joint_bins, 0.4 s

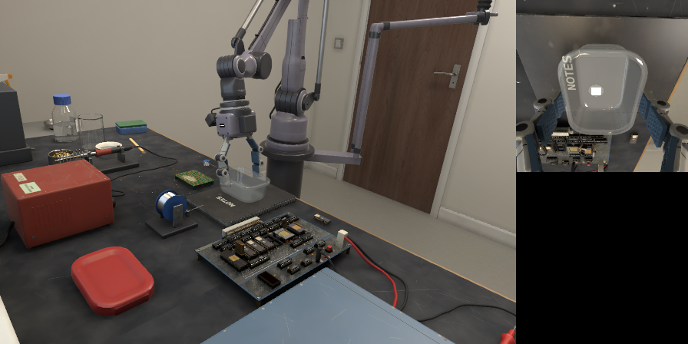R joints 28 3 134 12 87 -73, 319 -114 921, 15 15 -98, -71 71 1, 81. Camera 1088 -69 1237, -93 -1 -37, -4 100 6

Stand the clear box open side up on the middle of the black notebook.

128 132 135 128 128 128 186
